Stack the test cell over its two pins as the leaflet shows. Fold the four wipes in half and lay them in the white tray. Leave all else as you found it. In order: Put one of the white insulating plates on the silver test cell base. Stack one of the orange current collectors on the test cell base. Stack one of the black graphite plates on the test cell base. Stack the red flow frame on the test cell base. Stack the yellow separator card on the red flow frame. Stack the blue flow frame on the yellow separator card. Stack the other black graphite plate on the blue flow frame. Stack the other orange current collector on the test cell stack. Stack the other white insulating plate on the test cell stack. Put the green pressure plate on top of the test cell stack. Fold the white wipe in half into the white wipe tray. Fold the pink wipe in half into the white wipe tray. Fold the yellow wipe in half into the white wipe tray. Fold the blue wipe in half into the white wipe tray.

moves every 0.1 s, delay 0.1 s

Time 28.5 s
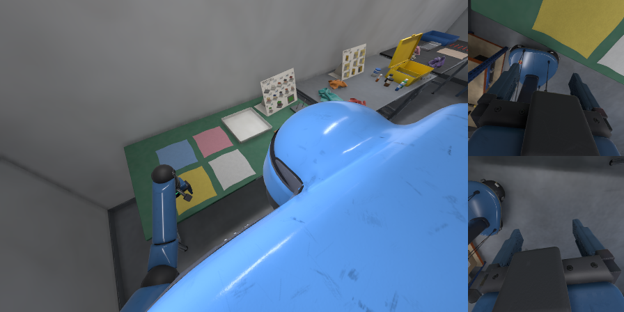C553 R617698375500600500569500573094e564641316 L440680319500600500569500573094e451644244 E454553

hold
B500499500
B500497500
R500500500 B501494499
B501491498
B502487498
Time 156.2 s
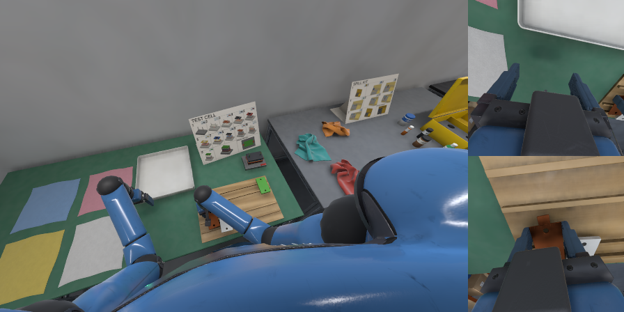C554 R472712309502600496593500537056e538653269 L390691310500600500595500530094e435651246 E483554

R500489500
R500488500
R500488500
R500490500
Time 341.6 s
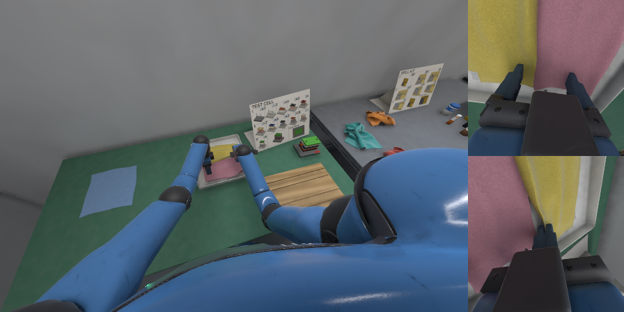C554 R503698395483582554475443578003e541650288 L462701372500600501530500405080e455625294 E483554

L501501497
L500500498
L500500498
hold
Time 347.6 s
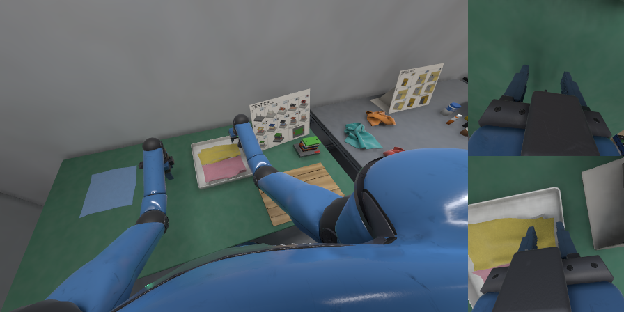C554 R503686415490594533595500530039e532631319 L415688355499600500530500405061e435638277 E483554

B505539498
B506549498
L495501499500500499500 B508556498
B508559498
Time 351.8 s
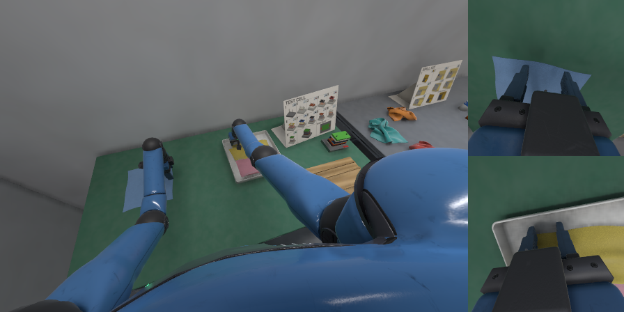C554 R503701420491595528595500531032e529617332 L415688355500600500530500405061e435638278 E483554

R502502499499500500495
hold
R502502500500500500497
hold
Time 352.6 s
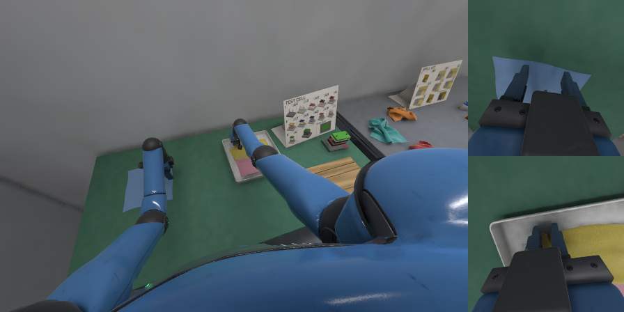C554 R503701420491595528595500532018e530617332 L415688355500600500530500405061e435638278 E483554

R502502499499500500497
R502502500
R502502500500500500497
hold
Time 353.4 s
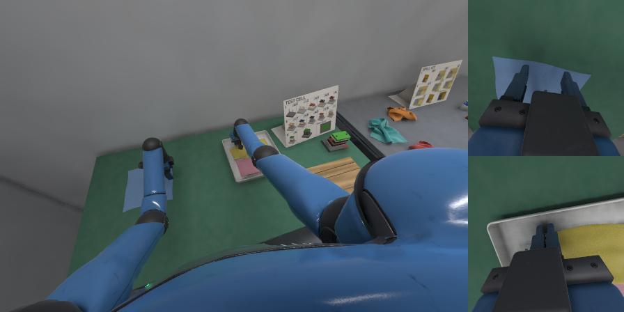C554 R504701421490595528595500531008e531617332 L415688355500600500530500405061e435638278 E483554

hold
hold
hold
hold
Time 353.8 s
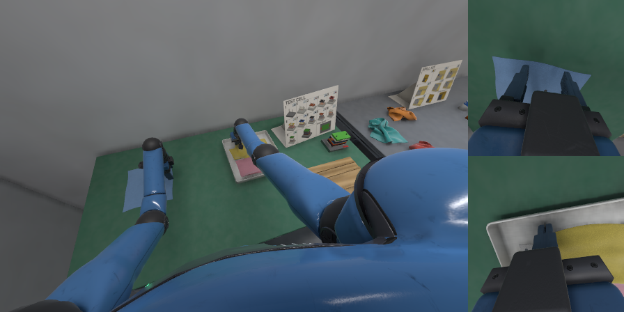C554 R505701421490596528595501531002e531616333 L415688355500600500530500405061e435638278 E483554

hold
R501502499
hold
R500500499
R500498498
R500495499
R500492499
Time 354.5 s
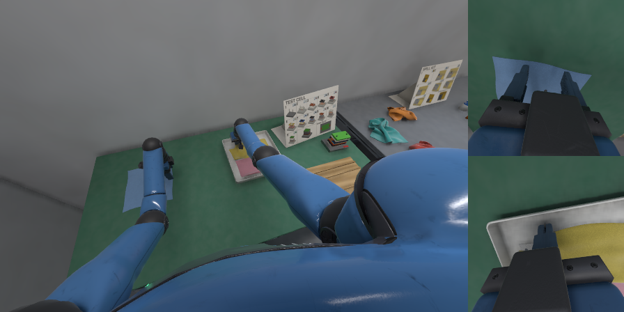C554 R505701420490596527595501531002e531617332 L415688355500600500530500405061e435638278 E483554

R500491499
R500492498
R500493497
R500496494
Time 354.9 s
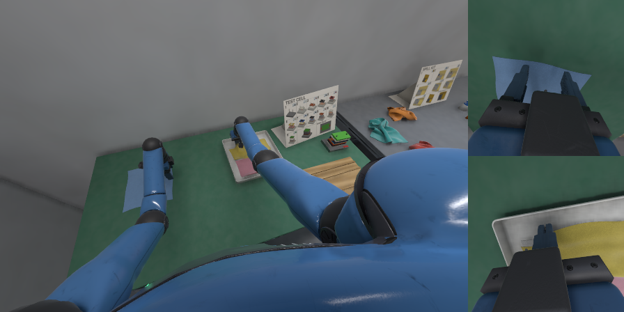C554 R505697420490596528595501531002e531620330 L415688355500600500530500405061e435638278 E483554

R500498493
R499498492
R499499491
R499499491
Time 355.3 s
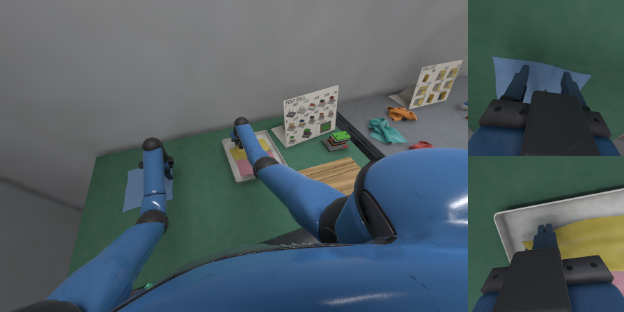C554 R505696417490596528595501531002e532625325 L415688355500600500530500405061e435638278 E483554

R499499491
R499500491
R499501493
R499502494
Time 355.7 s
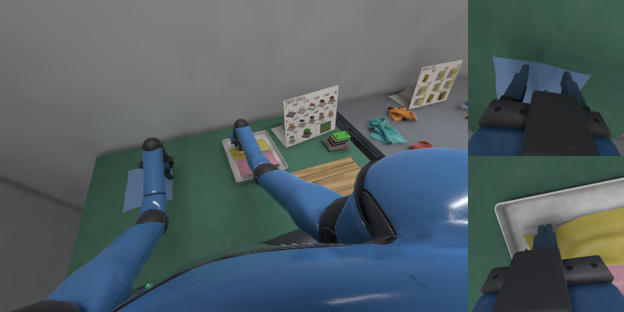C554 R504696413490596528595501531002e533630321 L415688355500600500530500405061e435638278 E483554

R499502497
R499504499
R499505500
R499505501
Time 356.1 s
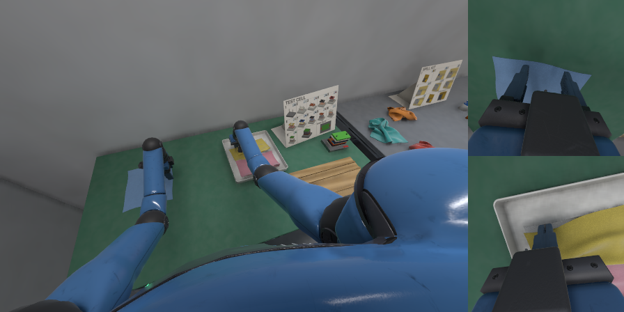C554 R504698412490596527595501531002e533631320 L415688355500600500530500405061e435638278 E483554

R499504501
R499503501
hold
R500500500
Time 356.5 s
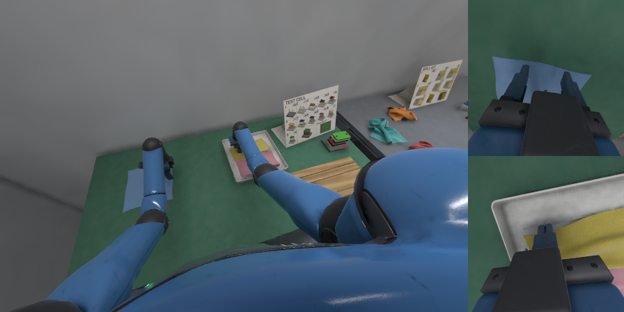C554 R503699412490596527595501531002e532630321 L415688355500600500530500405061e435638278 E483554

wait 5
R499500499
hold
hold
hold
R500501500
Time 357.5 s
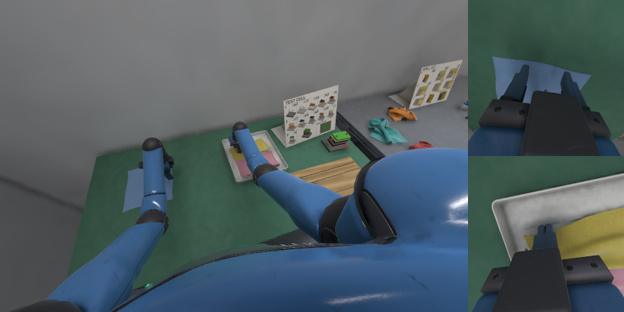C554 R503700412490596527595501531002e532630321 L415688355500600500530500405061e435638278 E483554

R500503500
hold
R500500500500500500510
R498500499
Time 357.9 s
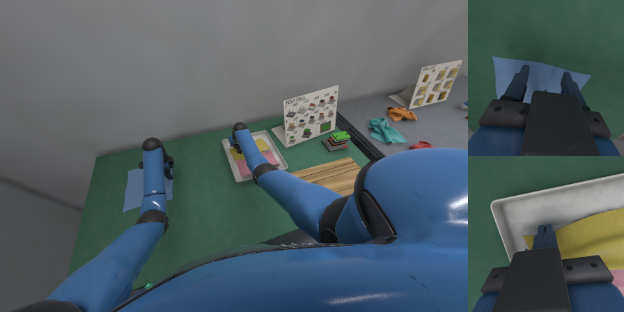C554 R503700412490596527595501531002e532630321 L415688355500600500530500405061e435638278 E483554

R496500499500500500514
R496501498
R497500499500500500518
R498500499
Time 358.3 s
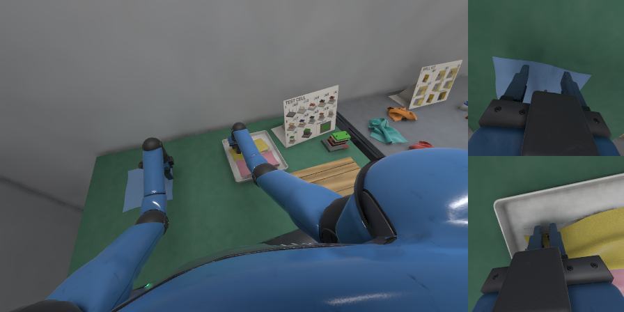C554 R502700412490596527595501531020e532630321 L415688355500600500530500405061e435638278 E483554

R498500499500500500504
R498501499
R498501499500500500504
R497500499
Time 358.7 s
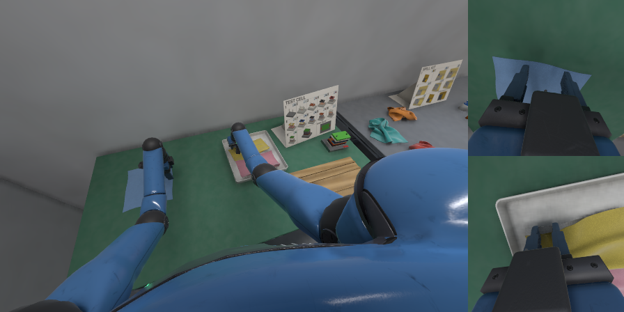C554 R501700411490596528595500531028e531630321 L415688355500600500530500405061e435638278 E483554

R497500499500500500504
hold
R498500500500500500504
R498500499
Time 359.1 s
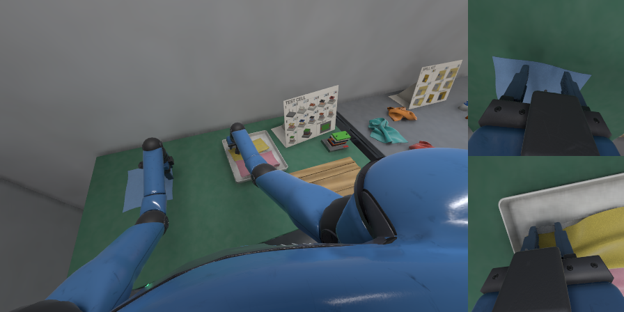C554 R500700411491596527595500531036e531630320 L415688355500600500530500405061e435638278 E483554

R498500499500500500503
R498501499
hold
R499500500
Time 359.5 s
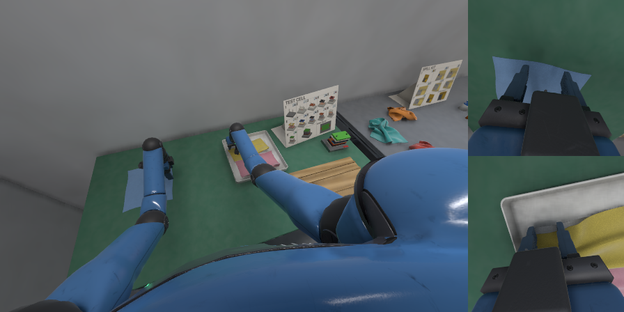C554 R499700411491596528595500531039e530629320 L415688355500600500530500405061e435638278 E483554

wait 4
R500499499
R500497499
R500494499
R501490499
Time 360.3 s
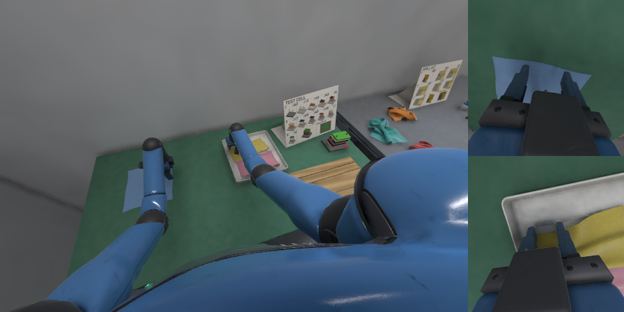C554 R499700411491596527595500531039e530630320 L415688355500600500530500405061e435638278 E483554

R502488498
R502488497500498499500
R502490496500495499503
R503492495500490498500
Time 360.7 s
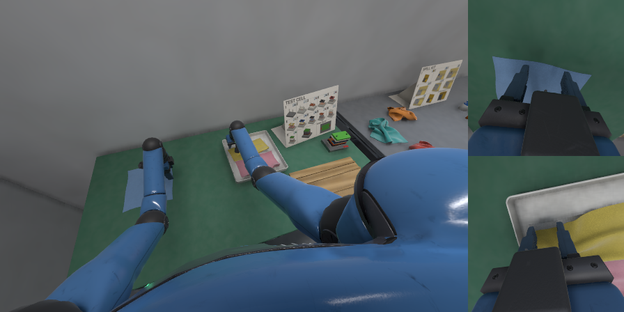C554 R499695410491596527595500532039e531631318 L415688355500600500530500405061e435638278 E483554

R505494495499486497505
R505495495499484497500
R505496494499483497507
R505497493498483496500
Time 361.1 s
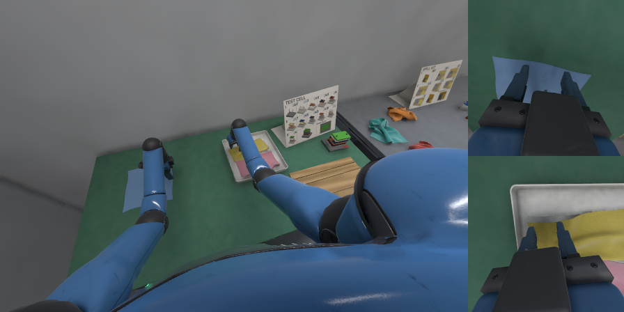C554 R501692408489596525587497550039e532633317 L415688355500600500530500405061e435638278 E483554

R505497493499483496508
R505496494499483497500
R506497493499483496510
R506496494499483496500
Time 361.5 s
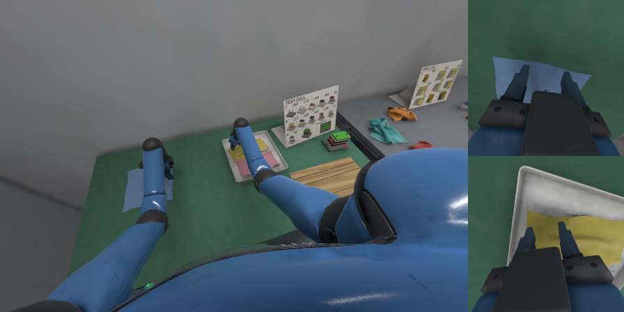C554 R503691405489597520570494571047e534634316 L415688355500600500530500405061e435638278 E483554

R505496493498483496500
R505496494499483497500
R505496494499483497503
R506496493499483496500
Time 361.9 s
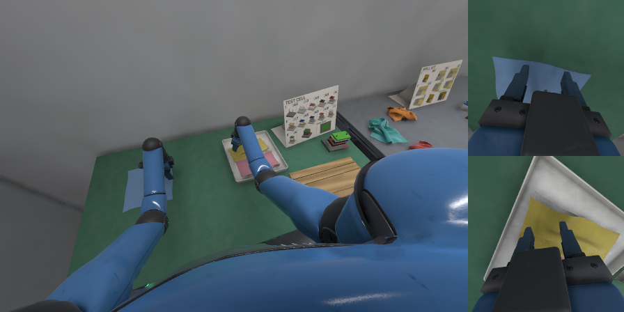C554 R506689402489598516549491587049e535634316 L415688355500600500530500405061e435638278 E483554

R506496494499483496500
R506497493499483496500
R505496493498483496504
R506497493498483497500
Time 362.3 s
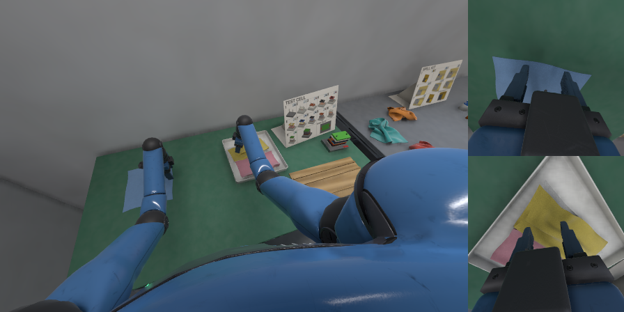C554 R508688399491599512524491597052e535635316 L415688355500600500530500405061e435638278 E483554

R506496494499483497500
R506497494499483496500
R506496494499483496503
R506496494499483496500
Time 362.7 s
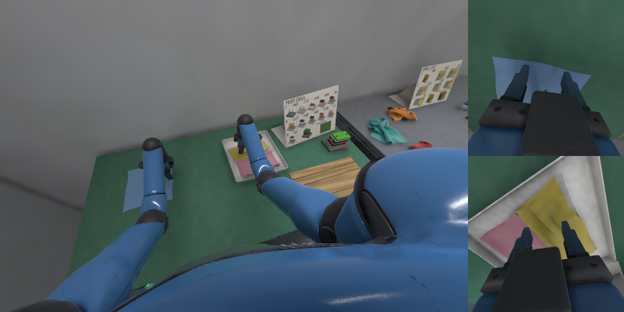C554 R511686397494600508497492600056e536635315 L415688355500600500530500405061e435638278 E483554

R505497494499484497500
R504497495499487498500
R504498497499491498500
R502498498500495498500
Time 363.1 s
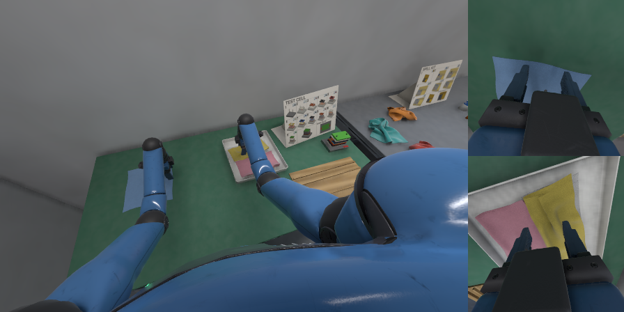C554 R513685394497600505474494596059e536636314 L415688355500600500530500405061e435638278 E483554

R501499499500498499500
hold
hold
hold
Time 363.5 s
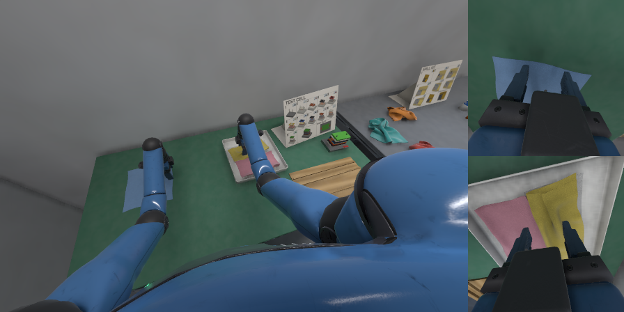C554 R514685394499600505469495595059e536636314 L415688355500600500530500405061e435638278 E483554

R499499500
R497499499
R492500496
R485501493
R476502489499500500500
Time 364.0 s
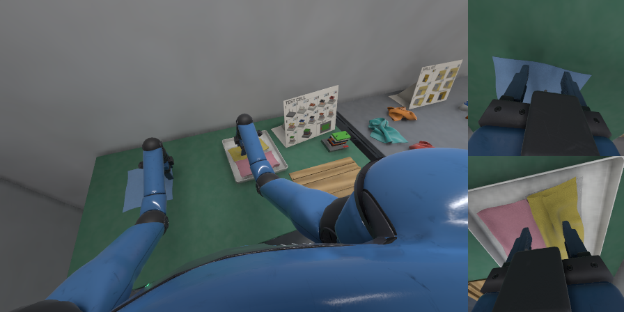C554 R511685393499600505469495595059e535636314 L415688355500600500530500405061e435638278 E483554

R469502486
R465502484499500500500
R464502484499500500500
R465502484
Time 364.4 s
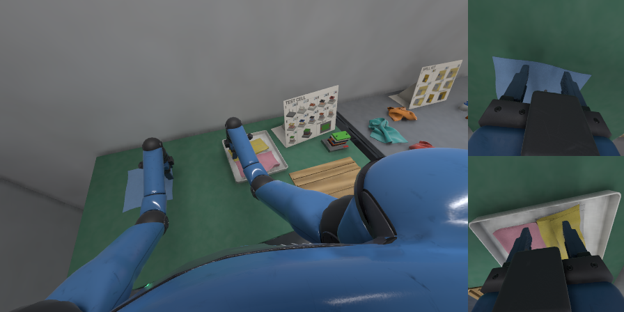C554 R498686386499600504469496595059e530636312 L415688355500600500530500405061e435638278 E483554

R465502484499500500500
R464502484
R464502484499500500503
R464502484
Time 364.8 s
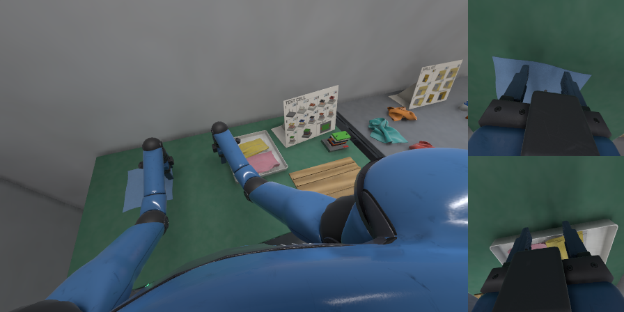C554 R482687379499600502469498595059e524636309 L415688355500600500530500405061e435638278 E483554

R464502484499499500500
R465502484498499500500
R468502485
R474501488
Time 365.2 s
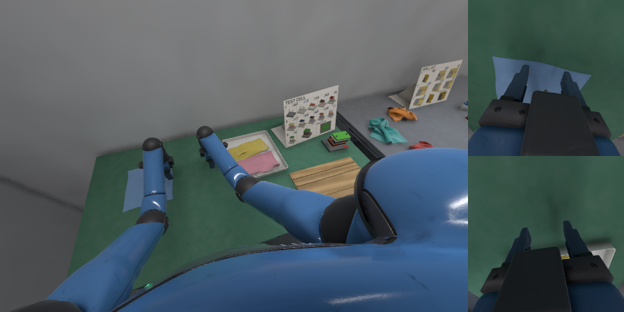C554 R467688372500600500469500595062e516633308 L415688355500600500530500405061e435638278 E483554

R481501491
R490500496
R496500498
hold
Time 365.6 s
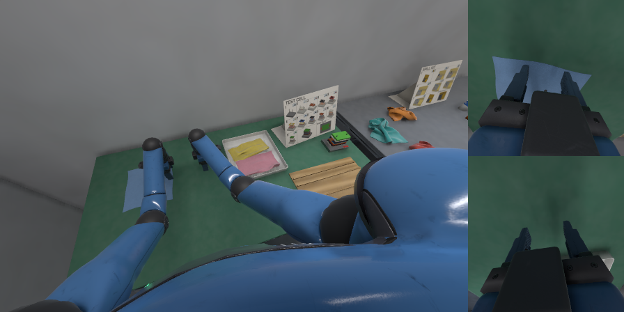C554 R460688369500600500469500595062e512631308 L415688355500600500530500405061e435638278 E483554

hold
hold
B500503500
B500511500
B500522500
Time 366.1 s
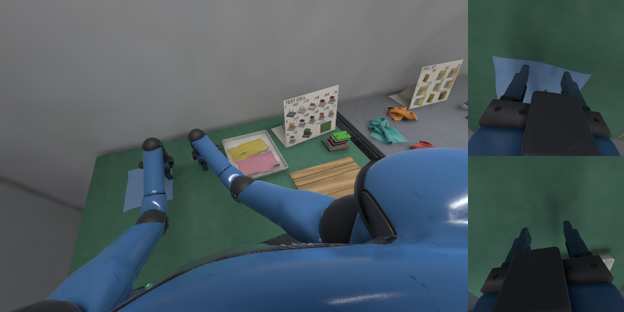C554 R459688369499600500469500595062e511631307 L414688355500600500530500405061e435638278 E483554

R497499499500500499500 B500533501
B501543501
B501550501
B500554500
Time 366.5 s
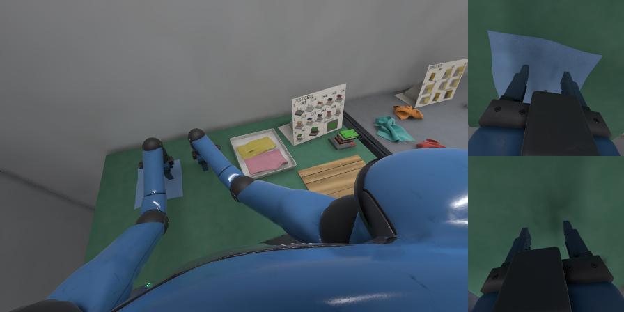C554 R459688369500600500469500595062e513631309 L414688355500600500530500405061e437638279 E483554

R500500500 B500556500
B501555500
B501551501
B500546501
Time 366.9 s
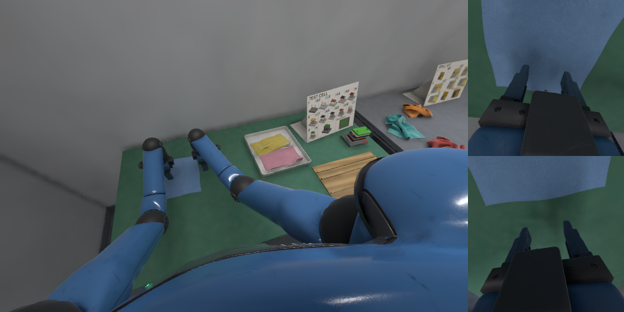C554 R460688369500600500469500595062e514631309 L415688355500600500530500405061e438638279 E483554

B500538500
B500528500
B500517500
hold
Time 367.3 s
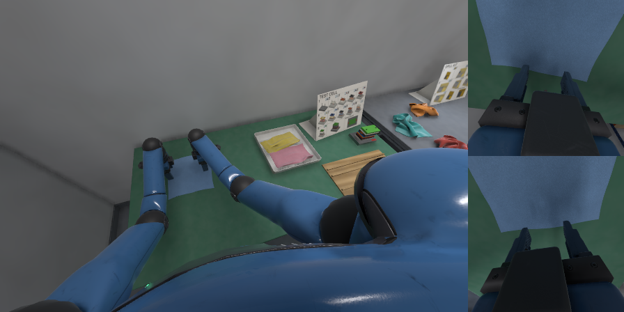C554 R460688369501600500468500595062e514631309 L416689355500600500530500405061e438638279 E483554

hold
hold
hold
hold
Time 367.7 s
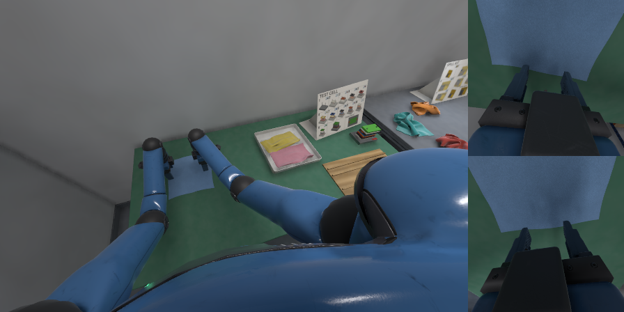C554 R459688369500600500469500595062e510631307 L414688354500600500530500405061e434638277 E483554

hold
hold
hold
hold
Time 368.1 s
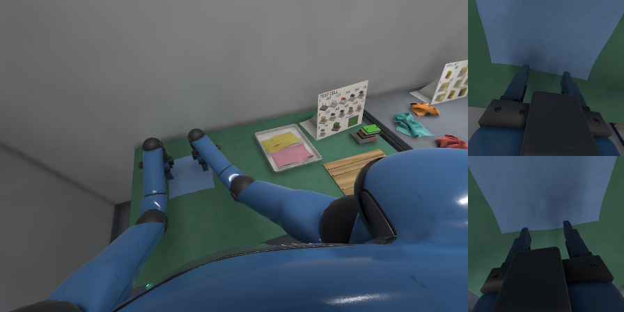C554 R460688369500600500468500595062e512631308 L415688355500600500530500405061e436638278 E483554

R501500500 L501500500
R500502500 L500502500
R499507500 L499507500
R500511501 L499511501
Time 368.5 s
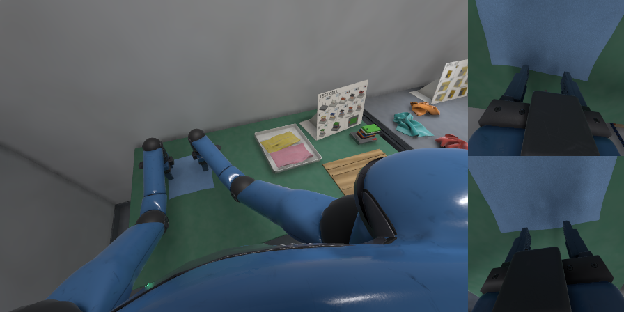C554 R460689369500600500469500595062e511631308 L415689355500600500530500405061e435638278 E483554

R501514501 L500514502
R501515502 L500515503
R501515502 L500516502500499500500
R500515501500501500500 L500515502
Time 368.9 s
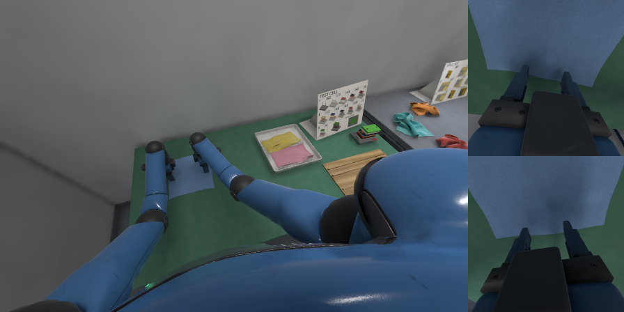C554 R460696370500600500468500595062e511630308 L415696356500600500530500405061e435638278 E483554

R500513501 L500513501
R500511501 L500511501
R501508500 L500508501
R501505499 L500505501
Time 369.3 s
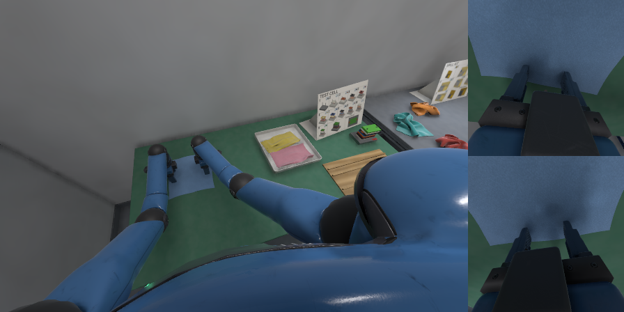C554 R460701370500600500469500595062e510629310 L415702356500600500531500405061e435637279 E483554

R500504500 L500503500
R500504500 L500503499
R500503500 L500503500
R500503499500500500497 L500503500
